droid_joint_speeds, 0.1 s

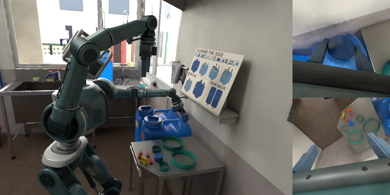R joints 162 2 -127 61 -16 109 -134, 352 -24 1316, 0 0 -100, 0 100 0, 110. L joints 55 61 -45 77 -110 65 1, 605 461 908, 56 -6 -83, -12 -99 0, 55. Torso joints 343. Base. Camera 467 -880 1482, -12 94 -32, 99 14 6

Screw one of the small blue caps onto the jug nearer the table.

[0.01, 0.01, 0.00, 0.02, 0.00, 0.00, 0.01, 0.00, -0.23, 0.17, 0.03, 0.41, -0.33, -0.36, 0.73, 0.43, 0.000, 0.000, 0.000, 0.00]
